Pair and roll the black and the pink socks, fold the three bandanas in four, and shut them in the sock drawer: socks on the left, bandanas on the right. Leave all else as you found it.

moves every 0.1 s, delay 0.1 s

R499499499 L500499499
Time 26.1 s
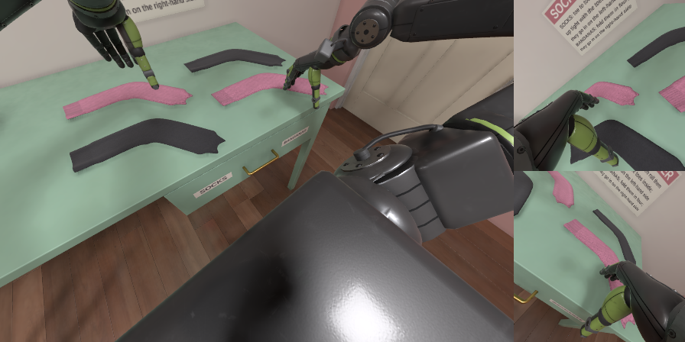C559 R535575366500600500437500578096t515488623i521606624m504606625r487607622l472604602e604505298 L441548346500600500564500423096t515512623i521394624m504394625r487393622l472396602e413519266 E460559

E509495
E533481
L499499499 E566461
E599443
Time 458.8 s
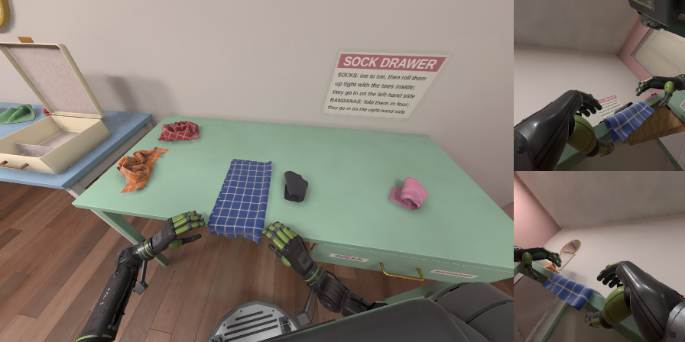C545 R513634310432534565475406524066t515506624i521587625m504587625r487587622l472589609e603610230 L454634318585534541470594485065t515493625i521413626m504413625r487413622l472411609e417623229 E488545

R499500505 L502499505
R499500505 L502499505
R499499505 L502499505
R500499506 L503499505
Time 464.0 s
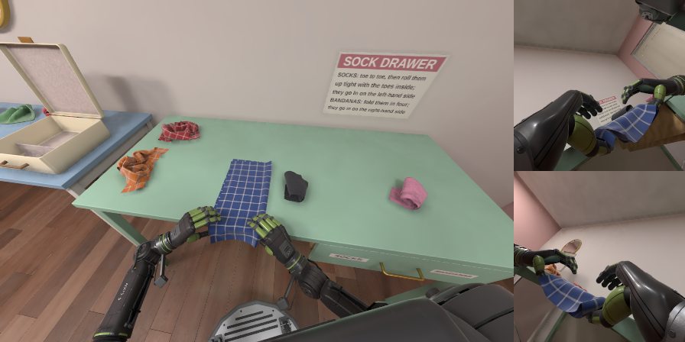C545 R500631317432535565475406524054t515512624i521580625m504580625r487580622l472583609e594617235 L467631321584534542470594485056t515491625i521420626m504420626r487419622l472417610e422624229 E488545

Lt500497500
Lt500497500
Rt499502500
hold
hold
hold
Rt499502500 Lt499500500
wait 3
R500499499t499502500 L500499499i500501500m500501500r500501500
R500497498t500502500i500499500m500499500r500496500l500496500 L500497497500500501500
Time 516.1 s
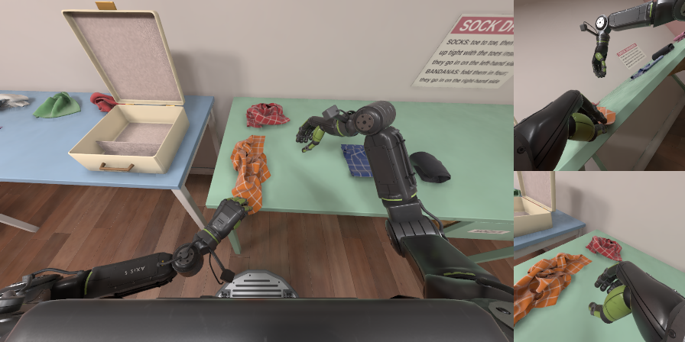C552 R542596359461592498480494598030t515524624i521569625m504570626r487570622l473572609e594600283 L495627314544569558459573445000t514462626i521449626m502452626r487453621l472451610e391601252 E500552

L499467504e495489515
L498464509500498501500e497490518
L497465514500497501500e499491520
L497466515499497500500e500490521
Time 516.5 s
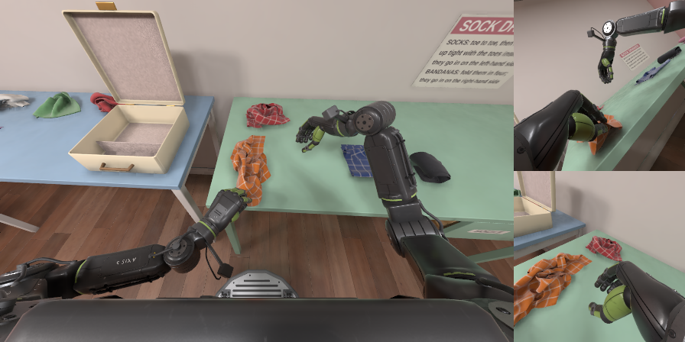C552 R542596359461592498480494598030t515524624i521569625m504570626r487570622l473572609e594600283 L494615316542569559460573444000t515462626i521449626m502452625r487453621l472451610e389597257 E500552

L497466515499497500500e501489522
L497466514500496501500e502489523
L498466515500496501500m503509495
L499472514
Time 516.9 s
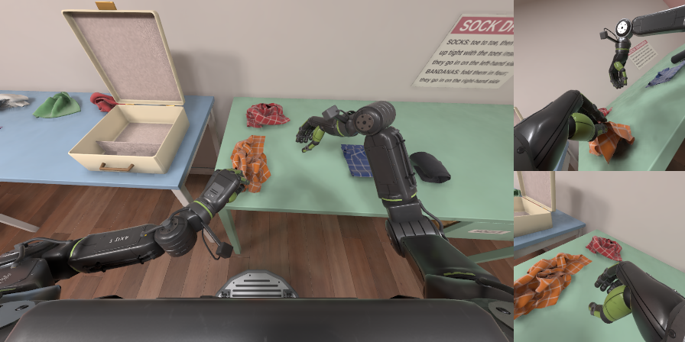C552 R542596359461592498480494598030t515524624i521569625m504570626r487570622l473572609e594600283 L493601323539570560462571441000t515462626i521449626m502453625r487453621l472451610e389593267 E500552

L499485507500499500500
Lm500510494
L500499499
hold
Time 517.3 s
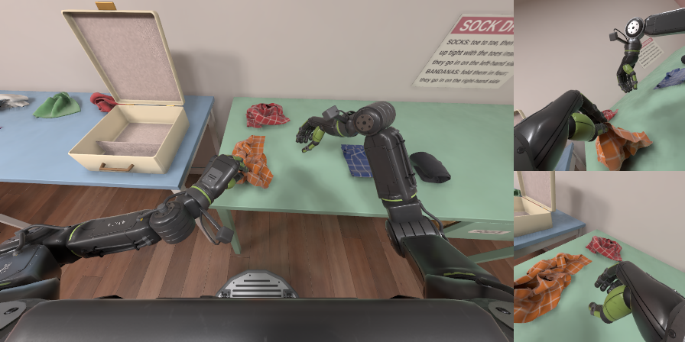C552 R542596359461592498480494598030t515524624i521569625m504570626r487570622l473572609e594600283 L492593327537570561463571440000t516462626i521449626m505452626r487453621l472451610e390590272 E500552

hold
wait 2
L500500498
L501500498
hold
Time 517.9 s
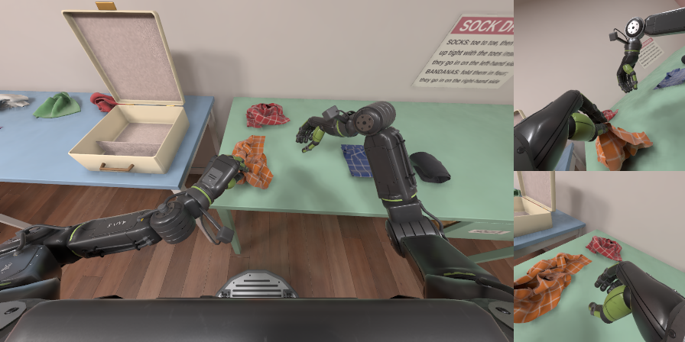C552 R542596359461592498480494598030t515524624i521569625m504570626r487570622l473572609e594600283 L492594327537570561463571440000t516462626i521448626m507453625r487453621l472451610e390590272 E500552

hold
hold
hold
L500494504
L499489511500499500500
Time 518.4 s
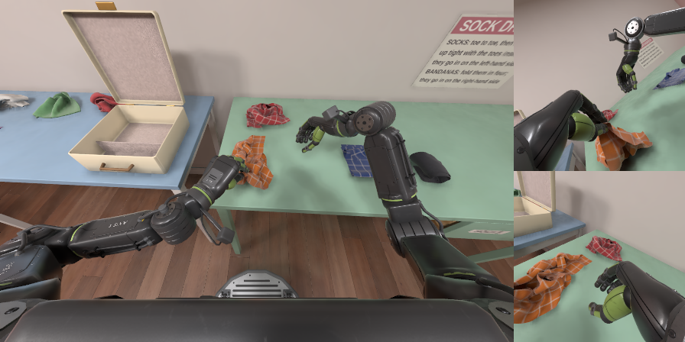C552 R542596359461592498480494598030t515524624i521569625m504570626r487570622l473572609e594600283 L493594327537570561463571440000t516462626i521448626m507453625r487453621l472451610e390591272 E500552

L499482519
L500476526499498500500
L500473528499498500500
L499472528500498500500e505481523
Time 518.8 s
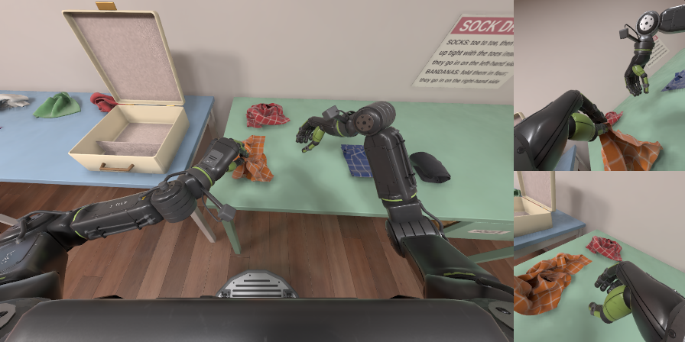C552 R542596359461592498480494598030t515524624i521569625m504570626r487570622l473572609e594600283 L493585337535571561465571439000t516462626i521448626m507453625r487453621l472451610e392587279 E500552

L498470526501497500500e505481521
L498468523502497499500e506483518
L498467521502497499500e506484516
L498466519502497499500e507484516
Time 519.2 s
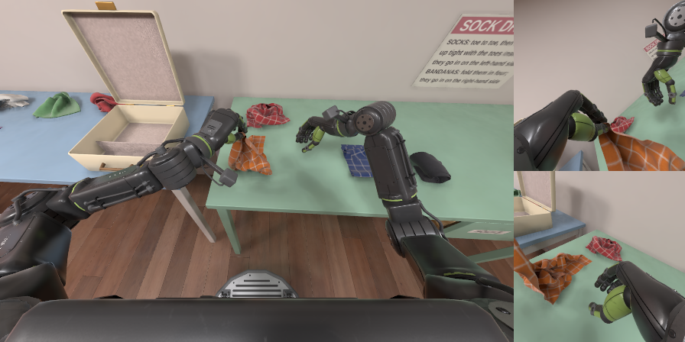C552 R542596359461592498480494598030t515524624i521569625m504570626r487570622l473572609e594600283 L492573348534570563467572438000t516462626i521448626m507453625r487453621l472451610e394579288 E500552

L497465519503496499500e506485515
L497465518503496499500e508484515
L498464518503496498500e507484514
L498466517503497498500i497523489
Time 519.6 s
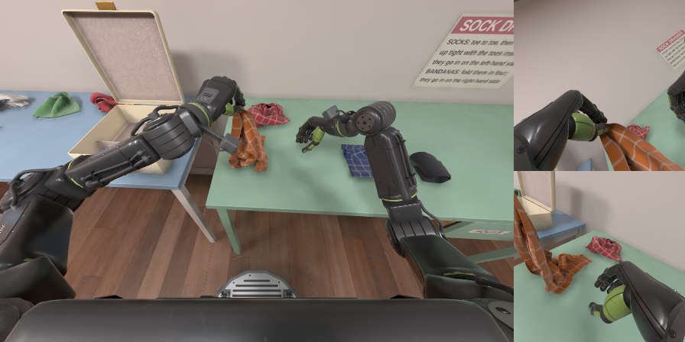C552 R542596359461592498480494598030t515524624i521569625m504570626r487570622l473572609e594600283 L491558357531567567472574439000t516462626i521448626m507453625r487453621l472451610e397572294 E500552

L498474513503498499500
L498482508502498500500
L499491503
hold
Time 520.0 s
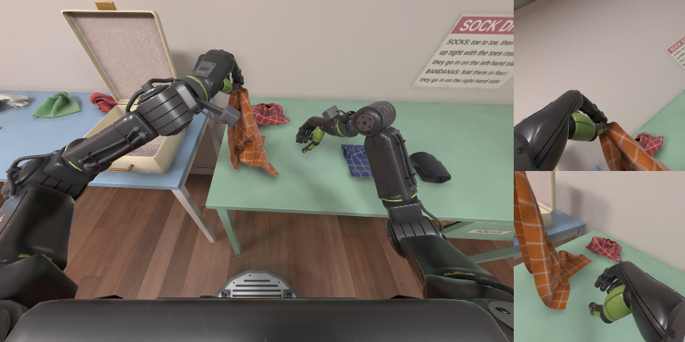C552 R542596359461592498480494598030t515524624i521569625m504570626r487570622l473572609e594600283 L490548363530565570475576441000t516460625i522447626m507453625r487453621l472451610e400566298 E500552

hold
hold
hold
hold
